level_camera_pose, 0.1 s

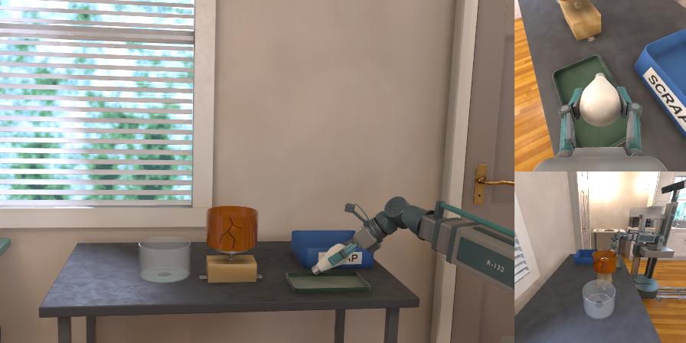R 240 482 1627, -73 64 22, 28 0 96, 54. Base. Camera 561, 0 15 99, 100 -3 0
R560620657427564522528500596054 B500500500

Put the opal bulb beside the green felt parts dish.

R561626656427564523529500596047
